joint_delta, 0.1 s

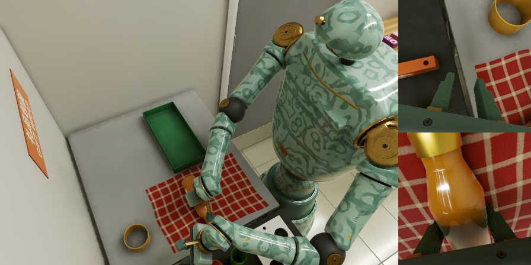R joints 61 -14 -70 46 78 -119 -1, 487 33 18, 4 -25 -97, 99 12 1, 57. L joints 45 28 -38 85 65 -90 39, 596 210 68, 44 -15 -89, -32 -95 0, 32. Torso joints 393. Base. Camera 661 468 1026, -22 -57 -79, -94 35 1

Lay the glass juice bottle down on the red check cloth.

R498500498496496507495527 B500500500
